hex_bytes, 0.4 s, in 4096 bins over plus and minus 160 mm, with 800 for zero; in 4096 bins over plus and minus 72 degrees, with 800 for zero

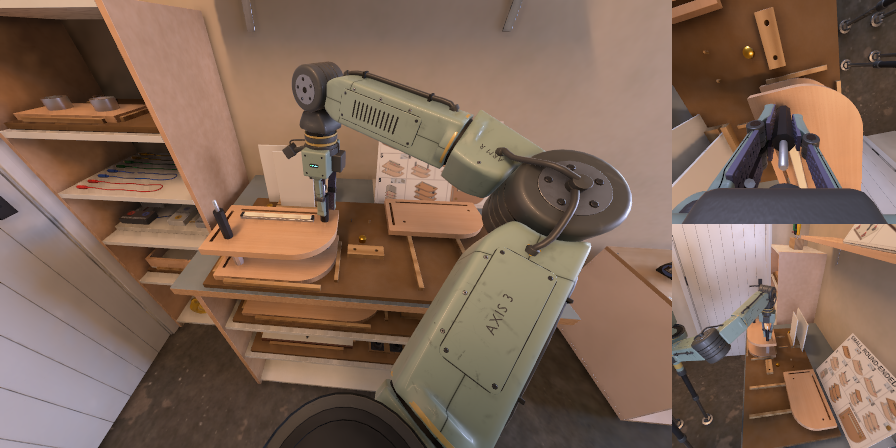R -29 311 442, 0 100 0, -32 0 -95, 20. Base. Head 5 40. Camera 489, 0 64 77, 100 0 0

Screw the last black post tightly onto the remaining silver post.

7FB8028017FE7F35F5BDA800800800800800
